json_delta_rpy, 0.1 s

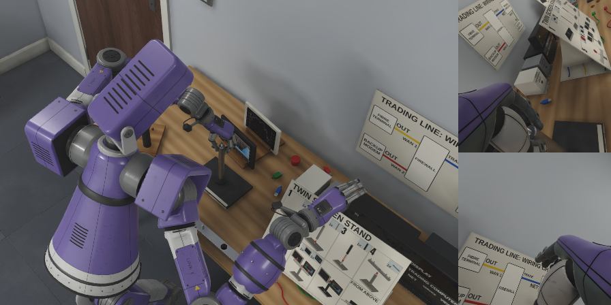R 354 -554 1147, 79 -22 -57, 47 -40 79, 96, tips 15 -12 123, 21 106 124, 4 106 125, -12 107 122. L 429 -102 982, 0 1 -100, -41 91 1, 14, tips 17 -33 124, 24 -61 124, 7 -63 124, -10 -41 59. Base. Camera -533 -695 2320, 55 32 -77, 54 -84 3

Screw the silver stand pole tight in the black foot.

{"left": {"position": {"x": 0.3, "y": -0.3, "z": 0.5}, "rotation": {"roll": -0.1, "pitch": 0.0, "yaw": -8.6}, "grip": 0.00}}
